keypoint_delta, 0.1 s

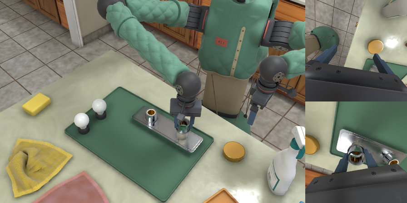R 117 903 771, 0 100 0, -100 0 7, 46. L 393 851 788, 0 100 0, -61 0 -79, 110. Camera 1004, 0 71 70, 100 0 0

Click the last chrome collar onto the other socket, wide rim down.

R501504500483501500515501498
